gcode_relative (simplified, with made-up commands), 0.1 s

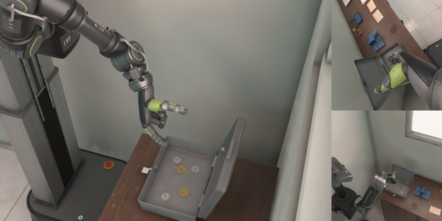R 508 -202 250, 94 -3 -34, -31 -48 -82, 83, tips 16 -2 113, 26 100 109, 7 102 115, -12 46 64, -26 44 58. Camera 752 -898 1100, -24 64 -73, 94 33 -2

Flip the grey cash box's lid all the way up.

M2
